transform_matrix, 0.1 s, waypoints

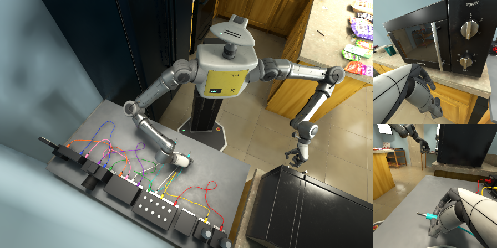R 426 -213 57, -41 28 -87, 56 83 0, 0, tips 18 40 122, 19 62 123, 7 47 70, -11 45 61. L 513 403 162, 10 -36 -93, -97 -26 0, 10, tips 17 -32 123, 18 -70 124, 7 -47 81, -11 -43 71. Base. Camera 795 -294 1229, -47 7 -88, 7 100 4
right matrix: -0.722 0.557 -0.410 0.426 0.482 0.830 0.279 -0.213 0.496 0.003 -0.868 0.057; gripper: 0.000; thumb: 0.018 0.040 0.122; index: 0.019 0.062 0.123; middle: 0.007 0.047 0.070; ring: -0.011 0.045 0.061
left matrix: 0.241 -0.965 0.099 0.513 -0.895 -0.261 -0.362 0.403 0.376 -0.001 -0.927 0.162; gripper: 0.010; thumb: 0.017 -0.032 0.123; index: 0.018 -0.070 0.124; middle: 0.007 -0.047 0.081; ring: -0.011 -0.043 0.071
base: 0.000 0.000 0.000

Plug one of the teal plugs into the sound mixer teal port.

right matrix: -0.722 0.552 -0.418 0.452 0.479 0.834 0.273 -0.223 0.499 -0.003 -0.866 0.108; gripper: 0.001; thumb: 0.021 0.064 0.110; index: 0.024 0.040 0.109; middle: 0.007 0.048 0.068
left matrix: 0.231 -0.968 0.096 0.513 -0.897 -0.250 -0.365 0.402 0.377 -0.001 -0.926 0.162; gripper: 0.011; thumb: 0.017 -0.031 0.123; index: 0.017 -0.070 0.124
